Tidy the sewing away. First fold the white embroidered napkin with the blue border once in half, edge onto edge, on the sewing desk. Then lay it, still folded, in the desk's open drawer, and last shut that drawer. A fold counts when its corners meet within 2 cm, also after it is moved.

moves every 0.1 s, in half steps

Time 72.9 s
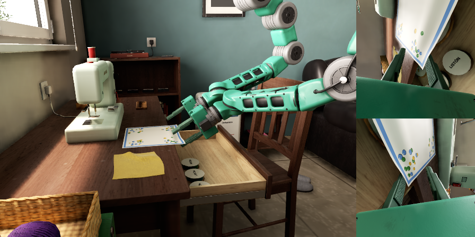C517 R494585501415552487449414492048e628513539 L501585458415552487551586507048e606523392

hold
hold
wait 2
R498502499500500500486 L497500500502500501486
R498504499499500502473 L496502502502498501473
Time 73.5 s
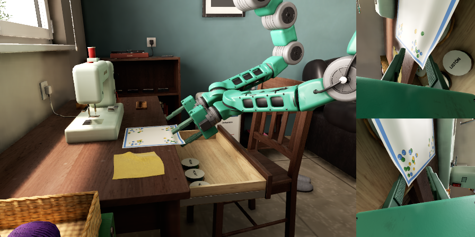C517 R494585501415552487449414492048e628513539 L500585458415551487551586507048e606523392

R498506499 L497504500
R499506502500500500461 L497506500500500500462
R497508500 L498508499
R498508499 L498508499
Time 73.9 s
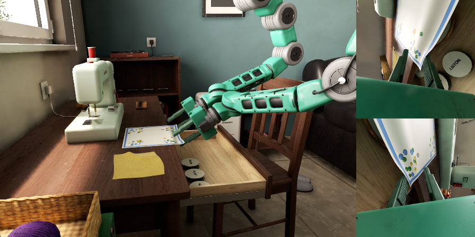C517 R493586501415551487449414492037e628514538 L500586458415551487551586508035e605523393

hold
hold
hold
R500500500500500500489 L500500500500500500490
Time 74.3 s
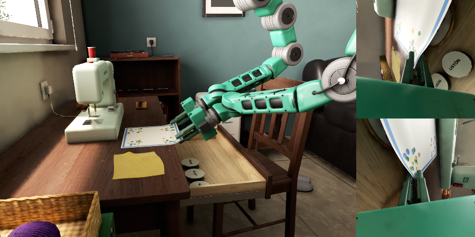C517 R493587501415551487449414492008e628514538 L500587458415551487551586508010e605523393

hold
hold
hold
hold
hold
